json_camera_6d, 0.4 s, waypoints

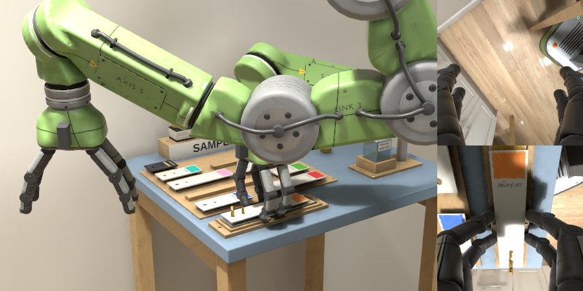R 81 109 1168, 3 94 34, 51 28 -82, 39, tips 18 -27 147, 18 28 147, -18 28 147, -18 -27 147. L -201 78 926, 1 91 41, 100 0 -2, 126, tips 18 74 147, 18 -74 147, -18 -74 147, -18 74 147. Base. Camera 1368, -3 -94 -34
{"right": {"position": [0.081, 0.109, 1.168], "rotation": [0.861, -0.195, 0.470, 0.508, 0.276, -0.816], "gripper": 0.039, "thumb": [0.018, -0.027, 0.147], "index": [0.018, 0.028, 0.147], "middle": [-0.018, 0.028, 0.147], "ring": [-0.018, -0.027, 0.147]}, "left": {"position": [-0.201, 0.078, 0.926], "rotation": [0.021, -0.414, 0.910, 1.000, 0.000, -0.024], "gripper": 0.126, "thumb": [0.018, 0.074, 0.147], "index": [0.018, -0.074, 0.147], "middle": [-0.018, -0.074, 0.147], "ring": [-0.018, 0.074, 0.147]}, "base": [0.000, 0.000, 0.000]}

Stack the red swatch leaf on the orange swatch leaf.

{"right": {"position": [0.081, 0.109, 1.168], "rotation": [0.861, -0.195, 0.470, 0.508, 0.276, -0.816], "gripper": 0.044, "thumb": [0.018, -0.030, 0.147], "index": [0.018, 0.030, 0.147], "middle": [-0.018, 0.030, 0.147], "ring": [-0.018, -0.029, 0.147]}, "left": {"position": [-0.201, 0.078, 0.926], "rotation": [0.021, -0.414, 0.910, 1.000, 0.001, -0.023], "gripper": 0.126, "thumb": [0.018, 0.074, 0.147], "index": [0.018, -0.074, 0.147], "middle": [-0.018, -0.074, 0.147], "ring": [-0.018, 0.074, 0.147]}, "base": [0.000, 0.000, 0.000]}
